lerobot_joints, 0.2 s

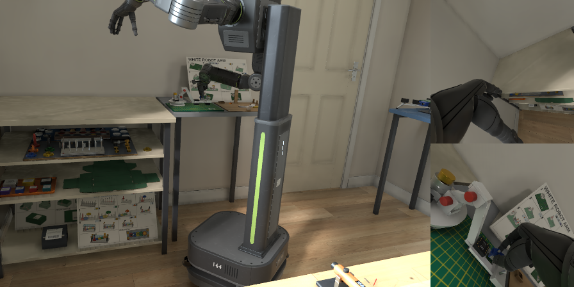R joints -4 6 -6 104 -38 -73 46, 455 -301 864, 2 -28 -96, 76 -61 20, 1, tips 13 30 105, 14 50 105, 6 38 53, -8 36 47, -18 35 43. L joints -61 74 80 131 80 -76 26, 380 403 1195, 0 0 -100, -100 0 0, 81, tips 13 10 103, 18 -89 104, 3 -90 105, -11 -90 102, -24 -88 86. Torso joints 845. Base. Camera -635 1472 1205, 46 -84 -29, -86 -50 6
{"right_j1.pos": -3.9, "right_j2.pos": 5.8, "right_j3.pos": -6.4, "right_j4.pos": 103.8, "right_j5.pos": -37.5, "right_j6.pos": -73.5, "right_j7.pos": 46.4, "right_grip.pos": 1, "right_thumb_x.pos": 12.9, "right_thumb_y.pos": 30.5, "right_thumb_z.pos": 104.6, "right_index_x.pos": 13.6, "right_index_y.pos": 50.4, "right_index_z.pos": 105.2, "right_middle_x.pos": 5.6, "right_middle_y.pos": 37.9, "right_middle_z.pos": 52.9, "right_ring_x.pos": -8.3, "right_ring_y.pos": 35.6, "right_ring_z.pos": 47.1, "right_little_x.pos": -18.3, "right_little_y.pos": 34.8, "right_little_z.pos": 43.1, "left_j1.pos": -60.9, "left_j2.pos": 74.4, "left_j3.pos": 80.5, "left_j4.pos": 130.9, "left_j5.pos": 80.3, "left_j6.pos": -75.7, "left_j7.pos": 26.4, "left_grip.pos": 100, "left_thumb_x.pos": 12.6, "left_thumb_y.pos": 10.4, "left_thumb_z.pos": 103.3, "left_index_x.pos": 17.7, "left_index_y.pos": -89.1, "left_index_z.pos": 104.2, "left_middle_x.pos": 3.3, "left_middle_y.pos": -89.6, "left_middle_z.pos": 105.2, "left_ring_x.pos": -10.5, "left_ring_y.pos": -90.1, "left_ring_z.pos": 102.1, "left_little_x.pos": -23.6, "left_little_y.pos": -87.9, "left_little_z.pos": 85.7, "t1.pos": 845.3, "forward.pos": 0.0, "left.pos": 0.0, "turn_left.pos": 0.0}

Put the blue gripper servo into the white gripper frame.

{"right_j1.pos": -3.8, "right_j2.pos": 5.4, "right_j3.pos": -6.5, "right_j4.pos": 103.3, "right_j5.pos": -38.9, "right_j6.pos": -73.6, "right_j7.pos": 47.5, "right_grip.pos": 0, "right_thumb_x.pos": 13.5, "right_thumb_y.pos": 39.2, "right_thumb_z.pos": 101.4, "right_index_x.pos": 15.0, "right_index_y.pos": 41.5, "right_index_z.pos": 102.1, "right_middle_x.pos": 5.6, "right_middle_y.pos": 37.9, "right_middle_z.pos": 52.8, "right_ring_x.pos": -8.4, "right_ring_y.pos": 34.9, "right_ring_z.pos": 47.5, "right_little_x.pos": -18.1, "right_little_y.pos": 34.8, "right_little_z.pos": 43.0, "left_j1.pos": -60.9, "left_j2.pos": 74.4, "left_j3.pos": 80.5, "left_j4.pos": 131.0, "left_j5.pos": 80.3, "left_j6.pos": -75.7, "left_j7.pos": 26.4, "left_grip.pos": 100, "left_thumb_x.pos": 12.6, "left_thumb_y.pos": 10.4, "left_thumb_z.pos": 103.3, "left_index_x.pos": 17.7, "left_index_y.pos": -89.1, "left_index_z.pos": 104.2, "left_middle_x.pos": 3.3, "left_middle_y.pos": -89.6, "left_middle_z.pos": 105.2, "left_ring_x.pos": -10.5, "left_ring_y.pos": -90.1, "left_ring_z.pos": 102.1, "left_little_x.pos": -23.6, "left_little_y.pos": -87.9, "left_little_z.pos": 85.7, "t1.pos": 845.3, "forward.pos": 0.0, "left.pos": 0.0, "turn_left.pos": 0.0}
